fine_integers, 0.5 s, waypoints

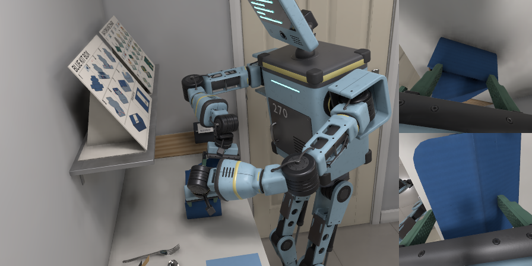R 378 -47 987, 21 -7 -98, 91 -35 22, 110. L 493 40 953, -20 -54 -82, 95 -32 -2, 80. Base. Camera 881 1090 1759, -33 -84 -43, -91 41 -11
37819,-4748,98697,24386,16769,1944,10970,49276,4003,95318,21970,15881,-7107,7997,0,0,0

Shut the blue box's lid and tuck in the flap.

38220,-4885,98975,24628,16941,1571,11000,49158,3953,94002,22014,15821,-6724,8000,0,-2,0
